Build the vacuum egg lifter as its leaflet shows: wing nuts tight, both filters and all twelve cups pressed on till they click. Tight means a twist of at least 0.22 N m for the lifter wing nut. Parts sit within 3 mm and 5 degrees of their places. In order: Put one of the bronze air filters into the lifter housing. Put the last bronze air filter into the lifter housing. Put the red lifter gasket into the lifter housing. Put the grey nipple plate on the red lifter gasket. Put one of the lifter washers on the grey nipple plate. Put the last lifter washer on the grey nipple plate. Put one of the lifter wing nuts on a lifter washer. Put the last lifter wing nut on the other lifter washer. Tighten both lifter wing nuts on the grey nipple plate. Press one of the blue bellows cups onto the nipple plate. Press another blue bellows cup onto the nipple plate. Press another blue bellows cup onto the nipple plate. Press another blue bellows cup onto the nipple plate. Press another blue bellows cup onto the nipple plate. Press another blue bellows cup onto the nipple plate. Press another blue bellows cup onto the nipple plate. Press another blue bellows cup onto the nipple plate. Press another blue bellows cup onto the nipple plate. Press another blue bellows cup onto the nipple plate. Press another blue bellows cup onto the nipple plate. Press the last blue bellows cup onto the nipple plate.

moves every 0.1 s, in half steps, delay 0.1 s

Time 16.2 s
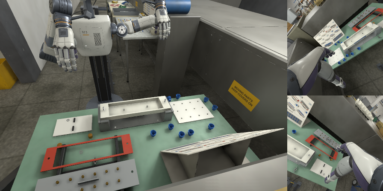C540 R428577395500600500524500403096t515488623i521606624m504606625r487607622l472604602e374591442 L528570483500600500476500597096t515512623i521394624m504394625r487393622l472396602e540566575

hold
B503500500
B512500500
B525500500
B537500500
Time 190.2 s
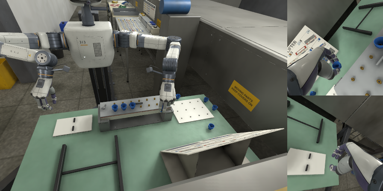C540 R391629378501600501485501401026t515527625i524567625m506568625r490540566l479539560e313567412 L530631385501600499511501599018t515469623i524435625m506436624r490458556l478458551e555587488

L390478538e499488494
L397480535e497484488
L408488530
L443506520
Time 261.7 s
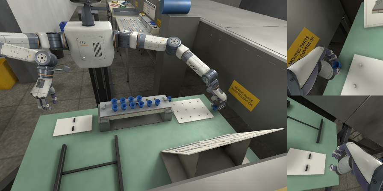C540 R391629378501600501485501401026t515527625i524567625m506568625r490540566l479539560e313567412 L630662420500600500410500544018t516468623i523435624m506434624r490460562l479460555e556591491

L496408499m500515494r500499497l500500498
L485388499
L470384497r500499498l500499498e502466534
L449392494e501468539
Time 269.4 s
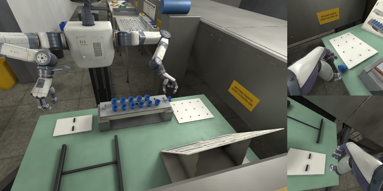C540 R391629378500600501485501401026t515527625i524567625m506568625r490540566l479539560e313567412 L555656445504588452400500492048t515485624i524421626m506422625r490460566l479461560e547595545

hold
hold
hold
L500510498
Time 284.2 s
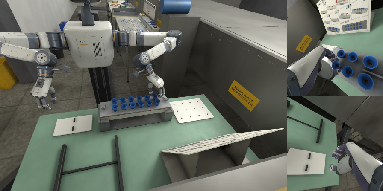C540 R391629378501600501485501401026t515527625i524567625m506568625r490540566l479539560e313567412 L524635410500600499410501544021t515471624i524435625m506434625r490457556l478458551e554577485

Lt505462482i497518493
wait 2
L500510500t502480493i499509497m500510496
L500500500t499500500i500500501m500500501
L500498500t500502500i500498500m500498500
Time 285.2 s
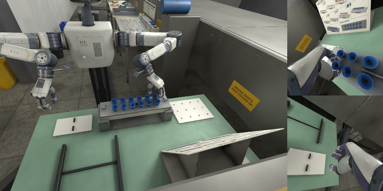C540 R391629378501600501485501401026t515527625i524567625m506568625r490540566l479539560e313567412 L524635410500600500410500544030t515475624i524430625m506429625r490457556l478458551e554578485

L502494500t500501500r500501503l501502503
L502482500r500500502l501502503
L509464504500504500500t500512501i500487501m500488501r500500502e502486518
L524448513500508500500t500516501i500484501m500485501r500500502l500500502e508488541
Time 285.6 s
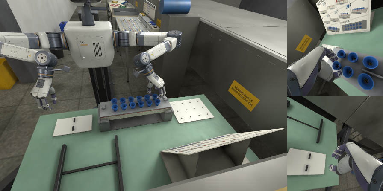C540 R391629378501600501485501401026t515527625i524567625m506568625r490540566l479539560e313567412 L525634410500600500410500544039t515480624i524426625m506426625r490459561l479461556e554577485

L545442524500516500500t500513500m500487500r500500502e513500571
L566446536500522500500r500500502l500500501e514518595
L582452544500528500500r500500502l500500502e510530611
L589454547500530500500r500500502
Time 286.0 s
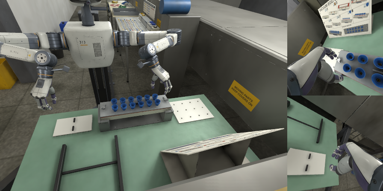C540 R391629378501600501485501401026t515527625i524567625m506568625r490540566l479539560e313567412 L532623414500600500415500552069t515495624i524411626m506411625r490459563l479461558e556577497

L587456545498530500500
L587454545498530500500r500501501
L584458544500528500500
L578466541500526500500
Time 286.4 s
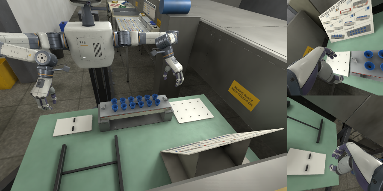C540 R391629378501600501485501401026t515527625i524567625m506568625r490540566l479539560e313567412 L549614423499600500427500568070t515495624i524410626m506411625r490459565l478461560e556585518

L556484530500520498500
L528508514
L507518503
hold
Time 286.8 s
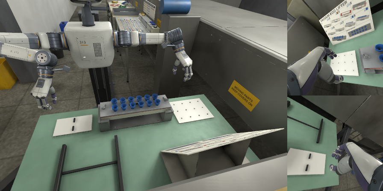C540 R391629378501600501485501401026t515527625i524567625m506568625r490540566l479539560e313567412 L561610429500600499437500578070t515495624i524410626m506410625r490460566l478461560e554590526

L498504500500500500500
hold
L500500500
hold
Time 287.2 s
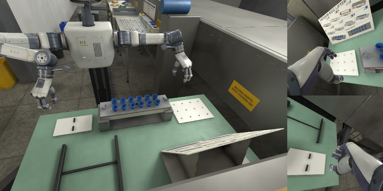C540 R391629378501600501485501401026t515527625i524567625m506568625r490540566l479539560e313567412 L561612429500600500437500578070t515495624i524410626m506410625r490460566l478461560e554590527

hold
hold
hold
hold
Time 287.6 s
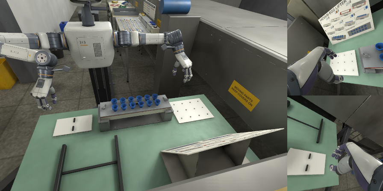C540 R391629378501600501485501401026t515527625i524567625m506568625r490540566l479539560e313567412 L561612429500600500437500578070t515495624i524410626m506410625r490460566l478461560e554590527

hold
hold
hold
hold
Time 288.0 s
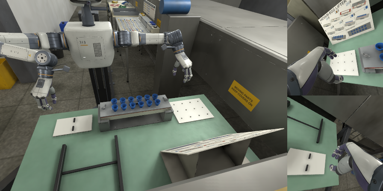C540 R391629378501600501485501401026t515527625i524567625m506568625r490540566l479539560e313567412 L561612429500600500437500578070t515495624i524410626m506410625r490460566l478461560e554590527

done
